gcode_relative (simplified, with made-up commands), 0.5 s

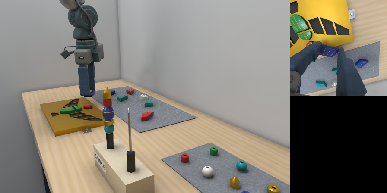R 562 -6 53, 4 4 -100, 77 64 6, 47. Base. Camera 84 -739 269, 69 67 -28, 69 -73 -2

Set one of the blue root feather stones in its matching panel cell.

G91 G1 X-54.0 Y-14.1 Z-2.9 A-0.1 B0.0 C-46.0 S40.9
